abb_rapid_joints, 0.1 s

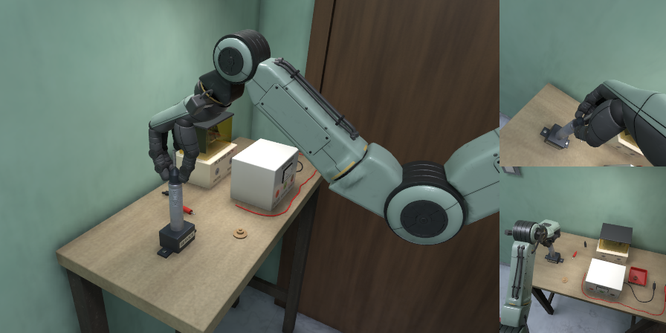R joints -9 37 89 -5 -89 7, 768 113 170, 0 1 -100, 100 1 0, 12, tips 18 39 148, 31 71 150, 9 68 149, -13 50 69. Torso joints 667. Camera 359 543 484, 44 -77 -45, -85 -52 6
MoveAbsJ [-9.1,36.7,89.4,-4.6,-89.3,7.2], vmax, fine, tool0;
g_MoveTo 12.0;
Set_thumb [17.8,38.7,148.2];
Set_index [30.9,71.2,150.4];
Set_middle [8.6,68.4,149.4];
Set_ring [-13.4,50.0,68.9];
Set_torso [667.0];

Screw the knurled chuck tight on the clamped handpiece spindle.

MoveAbsJ [-13.7,37.9,87.2,-18.9,-92.4,26.2], vmax, fine, tool0;
g_MoveTo 0.0;
Set_thumb [22.5,56.7,143.1];
Set_index [29.0,61.3,147.2];
Set_middle [7.8,59.8,145.4];
Set_ring [-13.4,51.3,67.7];
